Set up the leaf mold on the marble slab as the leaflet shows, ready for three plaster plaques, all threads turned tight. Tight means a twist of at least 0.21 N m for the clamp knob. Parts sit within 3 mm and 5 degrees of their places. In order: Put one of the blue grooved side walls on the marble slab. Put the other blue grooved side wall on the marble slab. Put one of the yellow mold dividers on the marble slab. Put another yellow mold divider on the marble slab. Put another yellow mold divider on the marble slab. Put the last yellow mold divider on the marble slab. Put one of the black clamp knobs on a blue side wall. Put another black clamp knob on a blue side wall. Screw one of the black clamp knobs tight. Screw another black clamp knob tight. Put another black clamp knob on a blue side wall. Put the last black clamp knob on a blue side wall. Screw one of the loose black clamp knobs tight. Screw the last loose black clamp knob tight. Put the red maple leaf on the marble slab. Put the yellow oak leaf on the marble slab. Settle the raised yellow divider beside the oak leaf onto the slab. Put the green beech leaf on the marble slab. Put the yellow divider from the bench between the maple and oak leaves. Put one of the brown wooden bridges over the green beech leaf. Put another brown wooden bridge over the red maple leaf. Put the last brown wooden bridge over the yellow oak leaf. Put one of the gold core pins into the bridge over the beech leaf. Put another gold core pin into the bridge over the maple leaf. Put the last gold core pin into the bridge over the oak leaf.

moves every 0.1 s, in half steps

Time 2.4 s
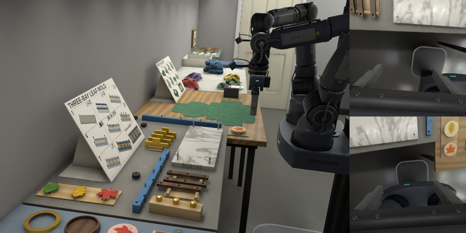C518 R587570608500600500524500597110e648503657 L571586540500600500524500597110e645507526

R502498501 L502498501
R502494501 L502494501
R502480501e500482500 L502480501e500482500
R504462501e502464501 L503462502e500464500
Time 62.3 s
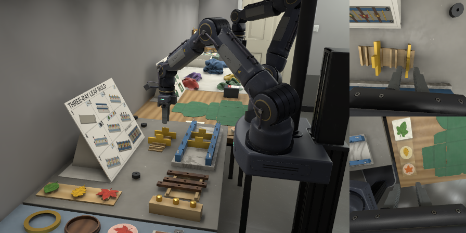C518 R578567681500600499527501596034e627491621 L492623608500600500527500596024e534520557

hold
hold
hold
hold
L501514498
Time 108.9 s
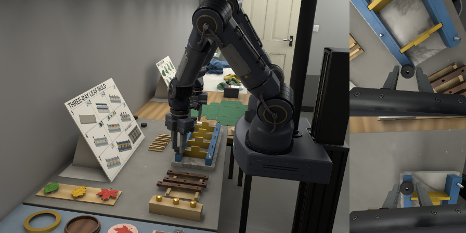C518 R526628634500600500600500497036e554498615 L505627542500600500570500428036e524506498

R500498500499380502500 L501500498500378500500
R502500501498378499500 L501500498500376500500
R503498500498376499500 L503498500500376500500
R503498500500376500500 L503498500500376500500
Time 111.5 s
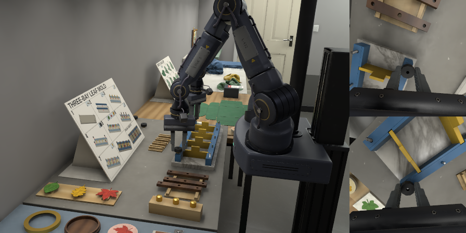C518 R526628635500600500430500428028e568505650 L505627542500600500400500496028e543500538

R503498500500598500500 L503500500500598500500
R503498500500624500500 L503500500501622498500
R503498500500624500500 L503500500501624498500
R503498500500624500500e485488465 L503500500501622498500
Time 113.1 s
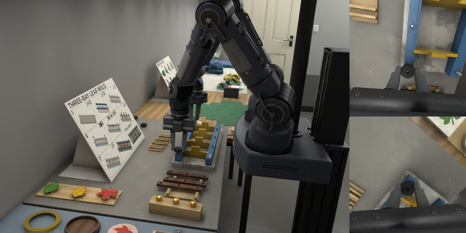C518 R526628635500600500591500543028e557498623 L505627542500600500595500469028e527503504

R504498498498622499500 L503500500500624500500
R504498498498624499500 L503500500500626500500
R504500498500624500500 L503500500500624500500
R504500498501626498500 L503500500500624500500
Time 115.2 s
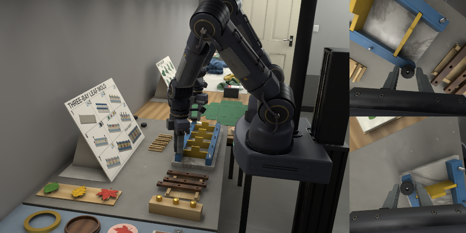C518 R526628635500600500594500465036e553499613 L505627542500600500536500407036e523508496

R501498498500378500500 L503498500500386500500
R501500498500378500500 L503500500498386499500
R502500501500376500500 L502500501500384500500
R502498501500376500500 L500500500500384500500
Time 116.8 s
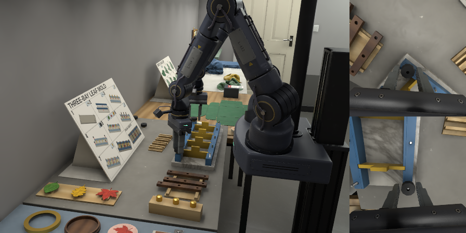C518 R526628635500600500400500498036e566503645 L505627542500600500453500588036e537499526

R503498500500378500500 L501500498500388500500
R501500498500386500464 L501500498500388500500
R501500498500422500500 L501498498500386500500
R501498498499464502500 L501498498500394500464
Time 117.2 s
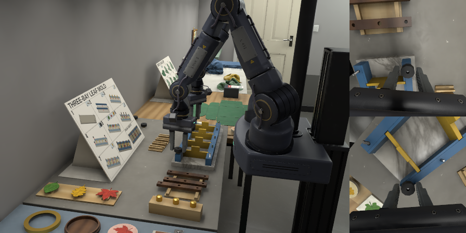C518 R526628635501600500428500430036e568505650 L505627542500600500404500528036e541499534

L501498498502428501500
R502498497500498500500 L502500497500464500500
hold
hold
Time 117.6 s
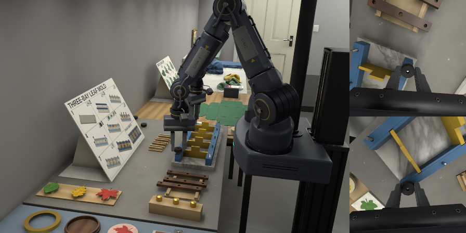C518 R526628635500600500432500427028e568505651 L505627542500600500400500493029e543500538

hold
hold
hold
R503498500500550500500 L502500497500546500500
R503498500500598500500 L502500497500590500500
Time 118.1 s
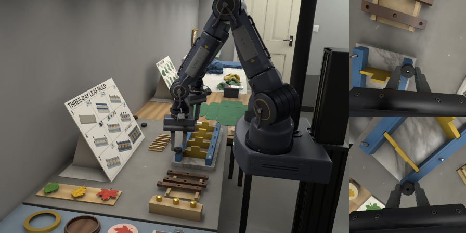C518 R526628635500600500418500443028e568505650 L505627542500600500401500513029e542500537

R503498500501622498500 L502500497500612500500
R503498500501628498500 L501500498500616500500
R504498498500626500500 L501500498500616500500
R504498498501624498500 L501500498500616500500
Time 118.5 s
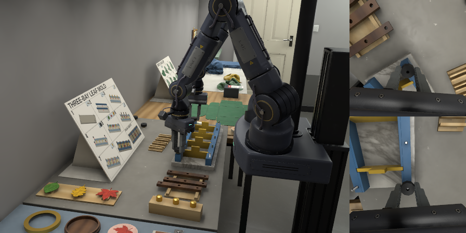C518 R526628635499600500404500528028e566502644 L505627542500600500442500582029e538499528

R504498498501624498500e483488461 L501500498500614500500
R504498498500624500500 L501500498500612500500
R504498498500624500500 L501500498500612500500
R504498498500626500500 L501500498500616500500
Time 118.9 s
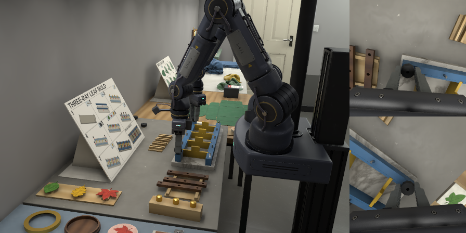C518 R526628635499600500460500592028e563500637 L505627542500600500519500598029e534499520

R504498498498624499500 L501500498500614500500
R504498498498624499500 L500500500500614500500
R504498498498626499500 L500500500500616500500
R504498498500626500500 L502500501500616500500
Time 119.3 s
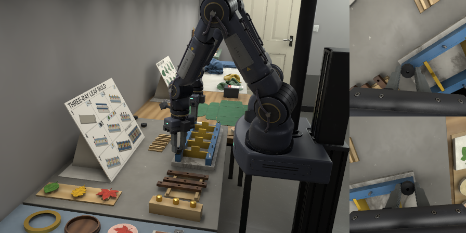C518 R526628635500600500545500589028e560499630 L505627542500600500585500553029e530501512

R504498498500626500500 L502500501500616500500
R504498498498624499500 L502500501500614500500
R504498498498626499500 L502500501501616498500
R504498498500626500500 L502500501501616498500
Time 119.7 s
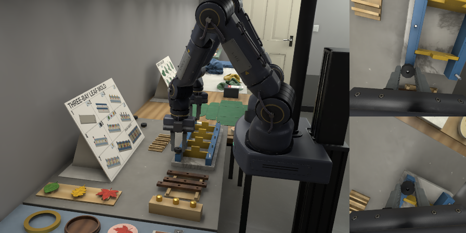C518 R526628635500600500597500523028e557498622 L505627542500600500597500476029e527503505

R504498498501626498500 L502500501501616498500
R504498498500626500500 L503500500500614500500
R504498498500624500500 L503500500500612500500
R504498498500624500500 L503500500500614500500
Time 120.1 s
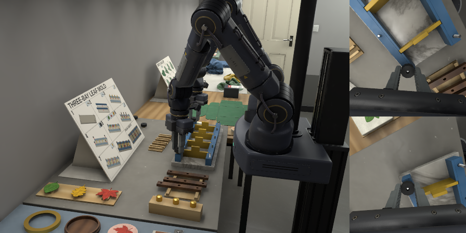C518 R526628635500600500580500439028e553499612 L505627542500600500549500413029e524507498

R504498498500626500500 L503500500500616500500
R504498498500618500510 L503500500500616500500
R504498498498578499508 L503500500500614500500
R504498498498538499500 L503500500500610500510
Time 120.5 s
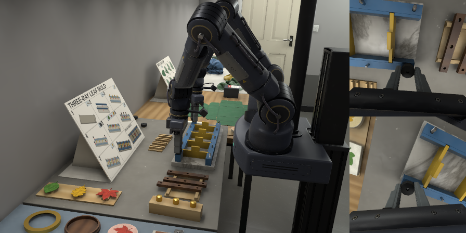C518 R526628635500600500526500403028e549501603 L505628542500600500480500402029e521511492

L503500500500572500507
L503500500500534500500
hold
hold
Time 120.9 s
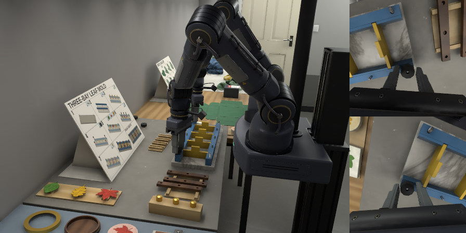C518 R526628634500600500522500402036e549502602 L505628542500600500448500415036e519512489

hold
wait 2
R502500501500456500500 L503498500500454500500
R502500501500410500500 L503498500500410500500
R502498501500386500500 L503498500500386500500
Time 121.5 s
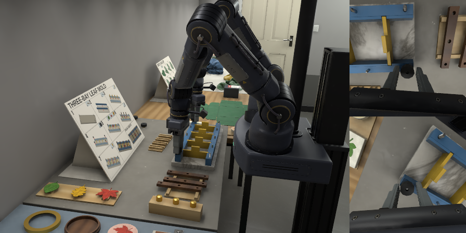C518 R526628634500600500550499413036e550501606 L505628542500600500476500403036e520511491

R502498501502384501500 L502498501500384500500
R501498498500384500500 L501498498500382500500
R501498498500384500500 L500498500500384500500
R502498501500384500500 L503500500500384500500
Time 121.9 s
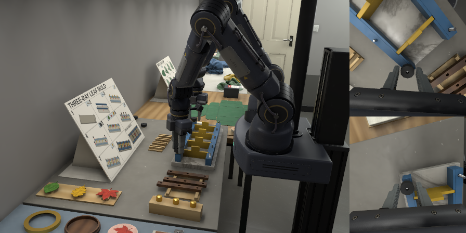C518 R526628634500600500597500478036e554499615 L505628542500600500555500416036e523507497

R503500500499386502500 L503500500500386500500
R503500500498386499500 L503498500500384500500
R503498500500386500500 L502498501500386500500
R501498498500384500500 L500498500500382500500
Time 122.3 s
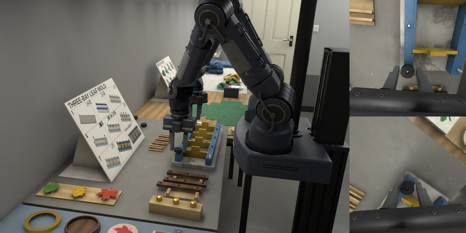C518 R526628635500600500588500547036e557498623 L505628542500600500596500473036e526504504

R501498498500386500500 L501500498500386500500
R501500498500384500500 L501498498500384500500
R503498500500386500500 L503500500500386500500
R503498500500386500500 L503498500500384500500
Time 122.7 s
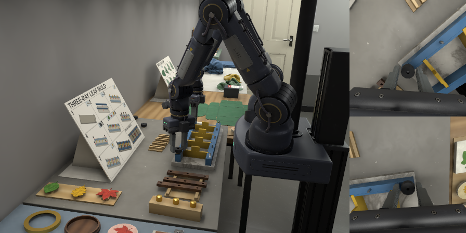C518 R526628634500600500517500599036e560499631 L505628542500600500581500559036e530501511

R503498500500384500500 L503500500500384500500
R501500498500386500500 L503500500500386500500
R501500498500386500500 L501500498500384500500
R500498500500384500500 L501498498500382500500
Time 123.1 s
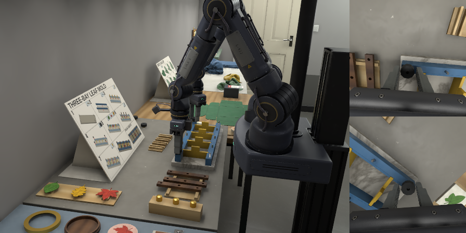C518 R526628634500600500448500585036e563500638 L505628542500600500521500598036e534499519

R503498500500386500500 L501498498500386500500
R503498500500386500500 L503498500500386500500
R501500498500386500500 L503498500500388500500
R501498498500386500500 L501500498500386500500
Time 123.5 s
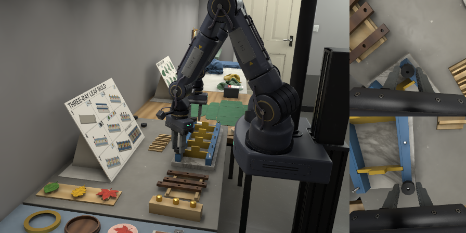C518 R526628635500600500400500510036e566502645 L505627542500600500435500576036e538499528

R501498498500386500500 L501500498500386500500
R501498498500386500500 L501498498500386500500
R501500498500392500464 L503498500500392500464
R501500498500426500500 L501500498500426500500
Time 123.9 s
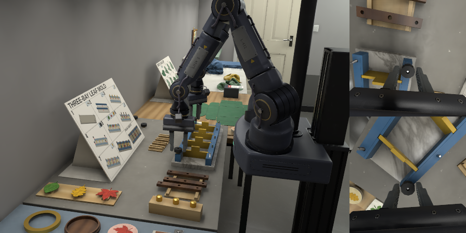C518 R526628635500600500423500436036e568505650 L505627542500600500400500506036e542500536

R501500498500464500500 L501500498500466500500
hold
hold
hold
